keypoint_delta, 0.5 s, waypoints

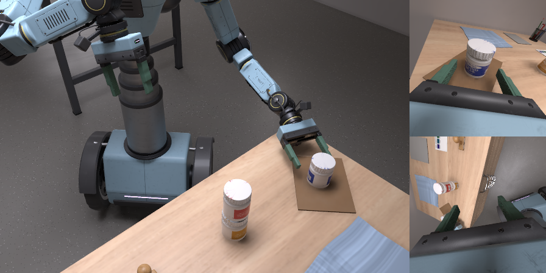R -175 519 739, 22 93 -30, -88 32 36, 88. L 304 790 774, 32 25 -91, -94 0 -33, 90. Camera 838, 0 67 74, 100 1 0

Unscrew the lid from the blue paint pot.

R500500500 L516507451500500500500500500
